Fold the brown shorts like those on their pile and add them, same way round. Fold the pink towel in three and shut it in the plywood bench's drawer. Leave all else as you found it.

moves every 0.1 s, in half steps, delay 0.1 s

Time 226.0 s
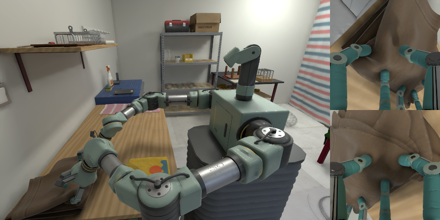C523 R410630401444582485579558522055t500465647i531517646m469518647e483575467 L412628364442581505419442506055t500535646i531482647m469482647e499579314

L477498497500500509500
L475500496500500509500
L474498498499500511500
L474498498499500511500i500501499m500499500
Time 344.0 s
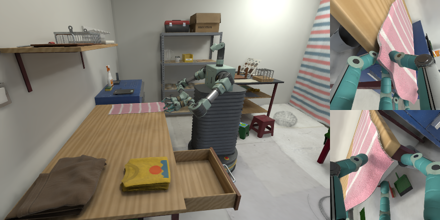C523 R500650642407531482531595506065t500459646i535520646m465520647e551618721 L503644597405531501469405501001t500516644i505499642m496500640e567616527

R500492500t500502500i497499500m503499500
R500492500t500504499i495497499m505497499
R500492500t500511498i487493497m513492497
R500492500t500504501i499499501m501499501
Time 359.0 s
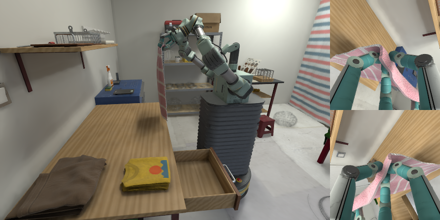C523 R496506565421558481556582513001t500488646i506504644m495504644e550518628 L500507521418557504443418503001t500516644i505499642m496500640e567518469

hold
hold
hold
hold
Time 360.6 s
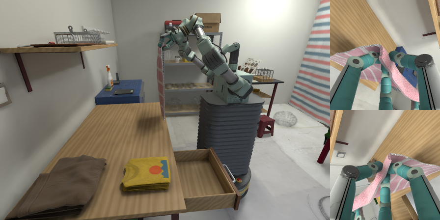C523 R496506565421558481556582513001t500488646i506504644m495504644e550518628 L500507521418557504443418503001t500516644i505499642m496500640e567518469

hold
hold
hold
hold
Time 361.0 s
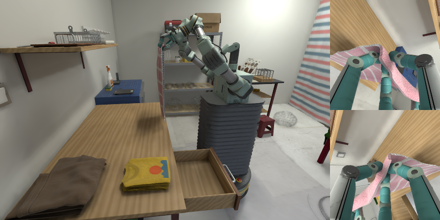C523 R496506565421558481556582513001t500488646i506504644m495504644e550518628 L500507521418557504443418503001t500516644i505499642m496500640e567518469

hold
hold
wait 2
R504498500 L504498500
R511500501 L511500501
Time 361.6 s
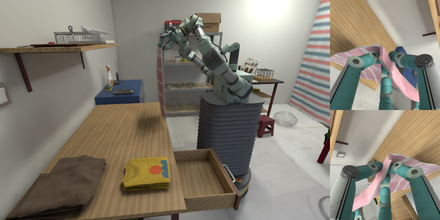C523 R496506565421558481556582513001t500488646i506504644m495504644e550518628 L500507521418557504443418503001t500516644i505499642m496500640e567518469

R519502503 L517502502
R525504504 L524504501
R528504503 L528506503
R528506503 L529508504
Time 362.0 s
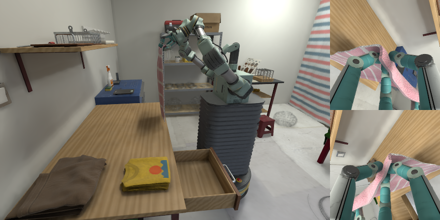C523 R498507565420557481556582513001t500488646i506504644m495504644e550517630 L502508521418557504443418503001t500516644i505499642m496500640e568518467

R528508503 L529508504
R528510503 L528510503
R528512503 L528512503
R528514503 L528514503
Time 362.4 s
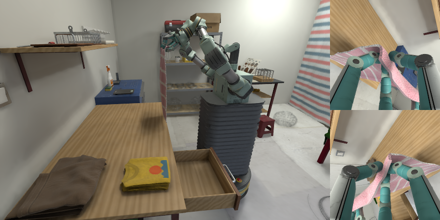C523 R502508565420557481556582513001t500488646i506504644m495504644e552517632 L506510521418557504443418503001t500516644i505499642m496500640e570517465

R526514502 L526516502
R526516502 L526518502
R523518503 L523520503
R523524503 L523524503
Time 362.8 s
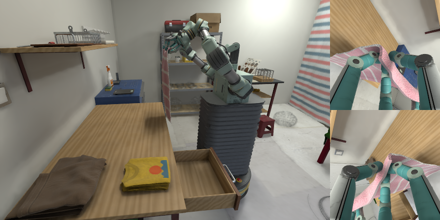C523 R506511566420557481556582513001t500488646i506504644m495504644e552516635 L510513522418557504443418503001t500516644i505499642m496500640e572517463

R521528502 L521528502
R520532501 L520534501
R517536502 L517538502
R515538501 L515538501
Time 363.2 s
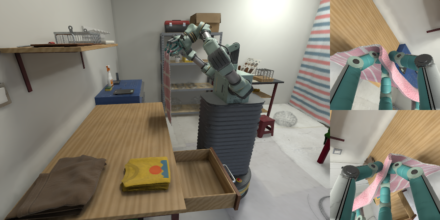C523 R508516566420557481556582513001t500488646i506504644m495504644e552517637 L513518522418557504443418503001t500516644i505499642m496500640e572519460

R511538501 L511536501
R500536500 L500536500
R489534499 L489534499
R480532499 L480532499
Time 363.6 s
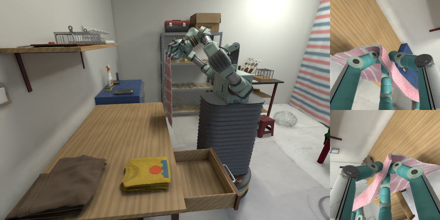C523 R509522566420557481556582513001t500488646i506504644m495504644e551520639 L513524522418557504443418503001t500516644i505499642m496500640e571521458

R474528498 L474530498
R471526499 L471524499
R473522499 L474522498
R474520498e475536491 L474518498
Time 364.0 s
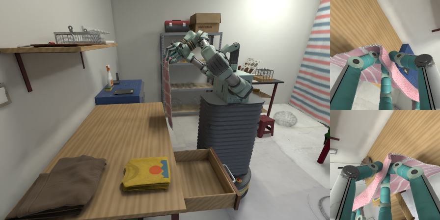C523 R505527566421558481556582513001t500488646i506504644m495504644e548524639 L509529522418557504443418503001t500516644i505499642m496500640e568526458

R474516498e476536490 L474518498
R474516498 L474514498
R474514498 L474514498
R474512498 L474512498
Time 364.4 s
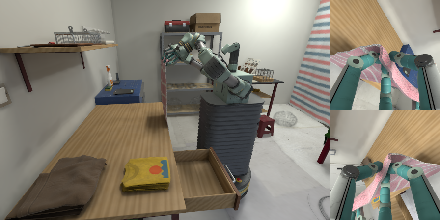C523 R500530565421558481556582513001t500488646i506504644m495504644e545529638 L505532521418557504443418503001t500516644i505499642m496500640e566529458

R476510499 L476510499
R476508499 L476508499
R476508499 L476506499
R476506499 L476506499
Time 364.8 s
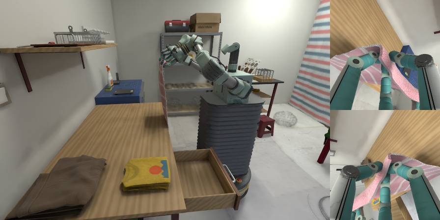C523 R496532565421558481556582513001t500488646i506504644m495504644e543532637 L500534521418557504443418503001t500516644i505499642m496500640e564532459

R477506497 L476506499
R479502498 L478504500e479526509
R480502499 L480502499
R487500500 L485500499
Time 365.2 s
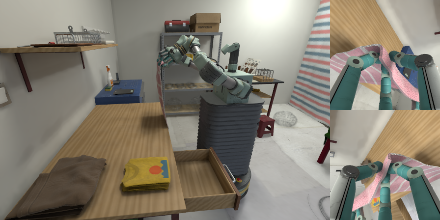C523 R492533564421558481556582513001t500488646i506504644m495504644e542534636 L496535521418557504443418503001t500516644i505499642m496500640e561535460

hold
hold
hold
hold
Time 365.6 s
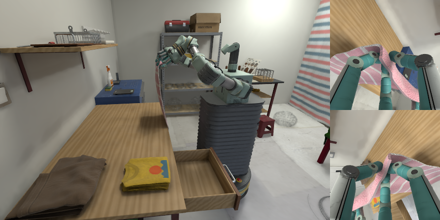C523 R490533564421558481556582513001t500488646i506504644m495504644e541535635 L494535520418557504443418503001t500516644i505499642m496500640e561536460

hold
hold
hold
hold
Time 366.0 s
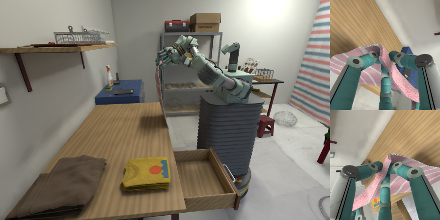C523 R490533564421558481556582513001t500488646i506504644m495504644e541535635 L494535520418557504443418503001t500516644i505499642m496500640e561536460

hold
hold
hold
hold
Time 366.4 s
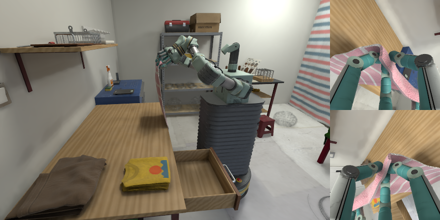C523 R490533564421558481556582513001t500488646i506504644m495504644e541535635 L494535520418557504443418503001t500516644i505499642m496500640e561536460

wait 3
R500496500
R493494501 L494494499
R485492499 L485492499
R476492499 L476492499
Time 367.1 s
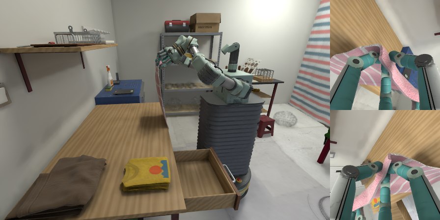C523 R490533564421558481556582513001t500488646i506504644m495504644e541535635 L494535520418557504443418503001t500516644i505499642m496500640e560536461

R471492499 L471492499
R468492497 L470492498
R468492497 L468492497
R466494496 L466494496
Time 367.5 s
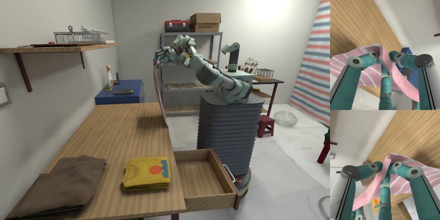C523 R485532564421558481556582513001t500488646i506504644m495504644e540537632 L489534520418557504443418503001t500516644i505499642m496500640e558537463

R465494498 L465496498
R463496497 L463496497
R461498497 L461498497
R461504497e484528474 L459502497
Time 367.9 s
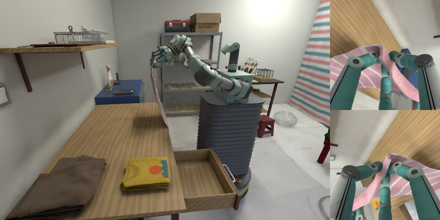C523 R479532563421558481556582513001t500488646i506504644m495504644e538539629 L483534519418558504443418503001t500516644i505499642m496500640e556539465

R459510497499502502500 L459510497
R459520497 L459518497
R459528497 L459526497
R459532497 L459532497
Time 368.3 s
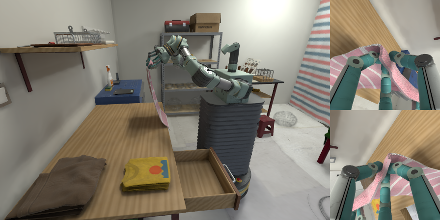C523 R472534562420558481556582513001t500488646i506504644m495504644e536543626 L476536519418557504443418503001t500516644i505499642m496500640e554542467

R461534497 L461534497
R461534497 L462534496
R463534497 L465534498
R468532497 L468532497
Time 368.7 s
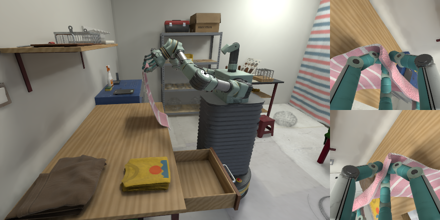C523 R465539562420557481556582513001t500488646i506504644m495504644e534548624 L469542518418557504443418503001t500516644i505499642m496500640e551547469

R470532498 L470532498
R472530497 L472530497
R474530498 L474530498
R476530499 L476528499
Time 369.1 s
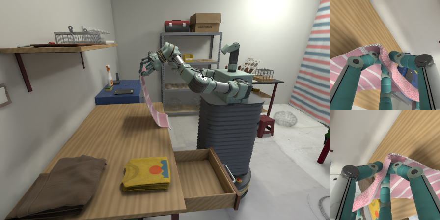C523 R460545561420557481556582513001t500488646i506504644m495504644e533552623 L464547517418557504443418503001t500516644i505499642m496500640e550551470

R478528500 L478528500
R480526499 L480526499
R482524500 L483524498
R485524499 L485524499
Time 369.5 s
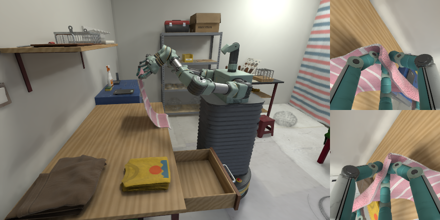C523 R456550561420557481556582513001t500488646i506504644m495504644e532555622 L460552517418557504443418503001t500516644i505499642m496500640e549555471

R488520498 L487522500
R492516498 L491514500
R497508501
L500502500
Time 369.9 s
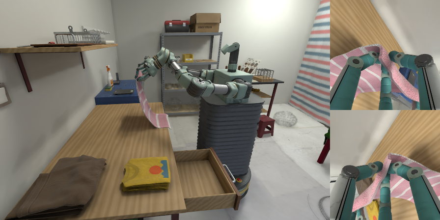C523 R454553561420557481556582513001t500488646i506504644m495504644e532557622 L458555517418557504443418503001t500516644i505499642m496500640e548557471

hold
hold
hold
hold
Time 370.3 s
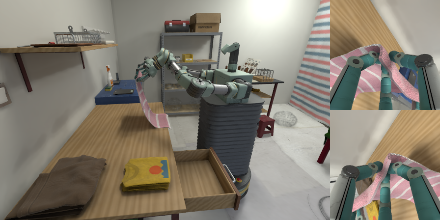C523 R454553561420557481556582513001t500488646i506504644m495504644e532557622 L458556517418557504443418503001t500516644i505499642m496500640e548557471

hold
hold
hold
hold
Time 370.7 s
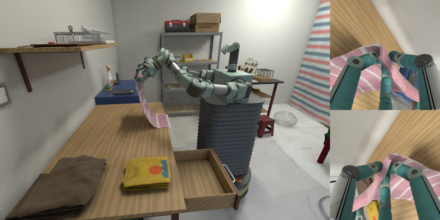C523 R453553561420557481556582513001t500488646i506504644m495504644e532557622 L457556517418557504443418503001t500516644i505499642m496500640e548557471

hold
hold
hold
hold
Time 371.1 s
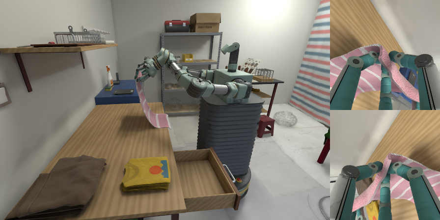C523 R453553561420557481556582513001t500488646i506504644m495504644e532557622 L457556517418557504443418503001t500516644i505499642m496500640e548557471

hold
hold
hold
hold
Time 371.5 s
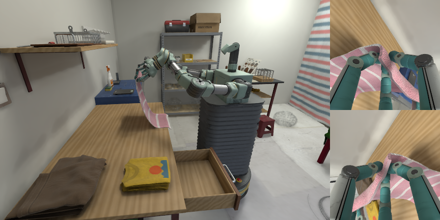C523 R453553561420557481556582513001t500488646i506504644m495504644e532557622 L457556517418557504443418503001t500516644i505499642m496500640e548557471

R496506500 L496506500
R488516498 L489514499
R481524497 L480524499
R477528497501498503500 L479528498501500503500
R477528497 L476530499
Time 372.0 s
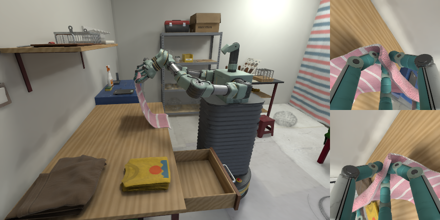C523 R451557560420557481556582513001t500488646i506504644m495504644e532559621 L455559517418557504443418503001t500516644i505499642m496500640e547559472

R477530497 L477530497
R477530497499500502500 L477532497
R477532497499500502500 L477532497
R474536498 L474534498499500502500
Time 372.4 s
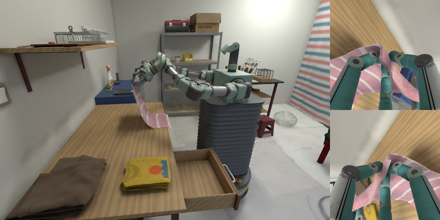C523 R446562560420556481555583513001t500488646i506504644m495504644e531562620 L451564516418556504444417503001t500516644i505499642m496500640e547563472

R474538498499500502500 L474536498501500503500
R474540498 L473538499
R474540498499500502500 L472540497501500503500
R472544497500500504500 L472542497
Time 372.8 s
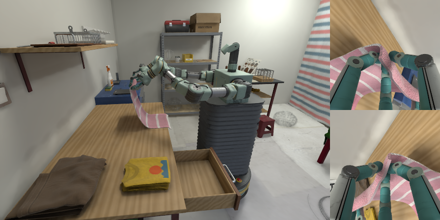C523 R442568559419556481554583513001t500488646i506504644m495504644e531566619 L446570516417556504444417502001t500516644i505499642m496500640e546566474

R470544498 L471544496501500503500
R470548498 L471548496
R468550497 L468550497501500503500
R465550498499500502500 L465550498
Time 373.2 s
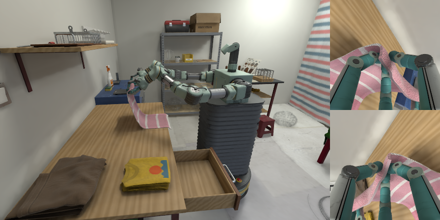C523 R437576559418555481553584513001t500488646i506504644m495504644e531570617 L441578515416555504445416502001t500516644i505499642m496500640e545571476

R463552497 L463552497498500504500
R462556498 L463554497
R465558498499500502500 L465556498
R471560499500500504500 L471560499501500503500
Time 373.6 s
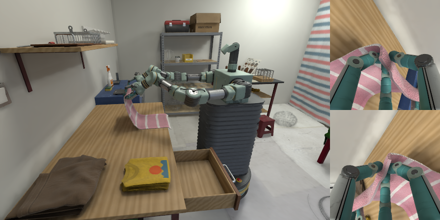C523 R430585558418554480553584512001t500488646i506504644m495504644e531573613 L434587514416554504446416503001t500516644i505499642m496500640e544574480

R479562498 L478560500
R488564501 L488564498
R496566500 L496566500
R502570501 L500568500
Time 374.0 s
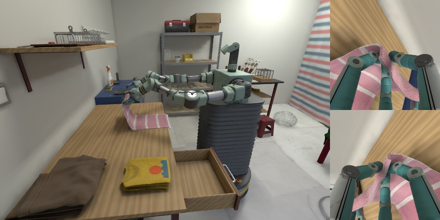C523 R427595558417553480551585513001t500488646i505504644m495504644e531579611 L431597514415553504447415502001t500516644i505499642m496500640e544580482

R505568503 L504568500
R514564503501500498500 L512560502
R525556504500500496500 L523554503500500496500
R540550505501500494500 L538544504499500493500
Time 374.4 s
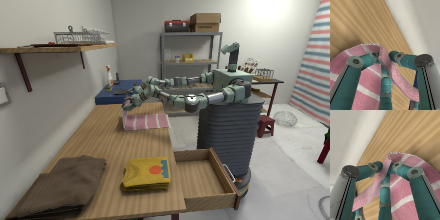C523 R428606558418554481552584513001t500488646i506504644m495504644e531585613 L432607514416553504447416502001t500516644i505499642m496500640e545586480

R552544505502500492500 L549542505
R558542506502500492500 L554538505499500493500
R558540506502500492500 L554540505499500493500
R554540505501500494500 L550536504499500493500
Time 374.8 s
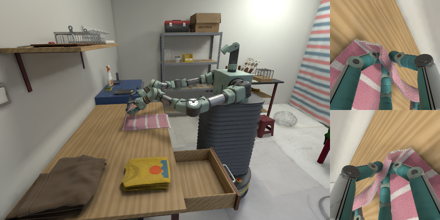C523 R436613559420557481555582514001t500488646i506504644m495504644e533591619 L439614515418557504443418503001t500516644i505499642m496500640e547591476

R549540505501500494500 L547538504499500493500
R546538506501500494500 L543536504501500494500
R545536505501500494500 L540536505501500494500
R541534503501500494500 L538534504501500494500
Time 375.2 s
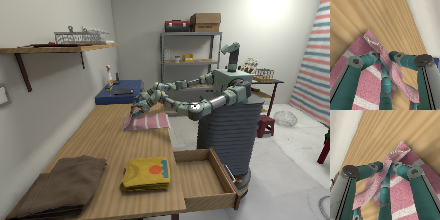C523 R443619559422560481558580514001t500488646i506504644m495504644e534596623 L446620516420560504441420503001t500516644i505499642m496500640e550595472

R538536504501500494500 L535532502498500495500
R534534504 L532534503498500495500
R532536503502500496500 L529532504
R528536503502500496500 L528532503500500496500
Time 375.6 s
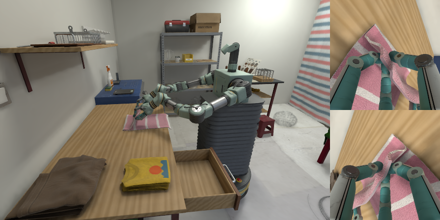C523 R448625560423562482560579514001t500488646i506504644m495504644e536600626 L451626516421562504438421503001t500516644i505499642m496500640e551598470

R526534502502500496500 L526532502
R523534503 L524532501500500496500
R523534503502500496500 L523532503
R521532502 L521532502
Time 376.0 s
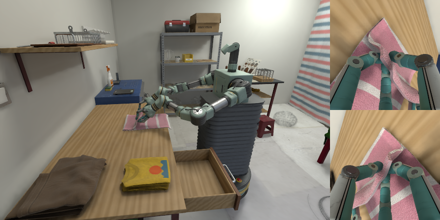C523 R452631560425563482561578515001t500488646i506504644m495504644e537604627 L454631516423563504437423503001t500516644i505499642m496500640e553601468

R520532501500500496500 L521530504499500497500
R515522501 L514520503
L511512501
hold
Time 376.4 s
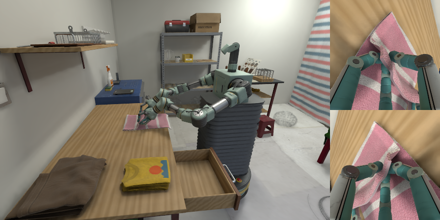C523 R454635560426565482563576515001t500488646i506504644m495504644e538606628 L456635517423564504436423503001t500516644i505499642m496500640e554603468

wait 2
R502498501
hold
R506502501 L505500503
R511506501 L508504502
R516510504499500502500 L514510503
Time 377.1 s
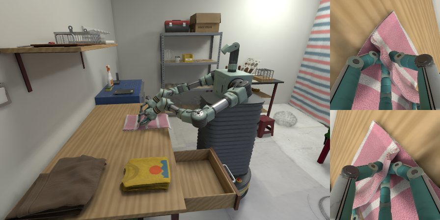C523 R454636560426565482563576515001t500488646i506504644m495504644e539606628 L457636517424564504436423503001t500516644i505499642m496500640e555604468

R518514505 L516512504
R520516506 L518514505
R521516504 L519514503
R519514503 L519514503
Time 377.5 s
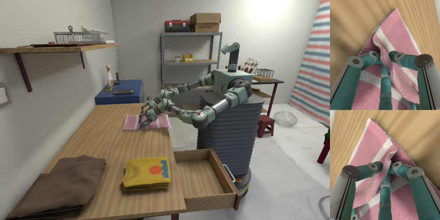C523 R456639561425564482562577515001t500488646i506504644m495504644e540609630 L459638517424564504436423503001t500516644i505499642m496500640e556606467

R517512502 L516512504
L512506504
R508502502
hold
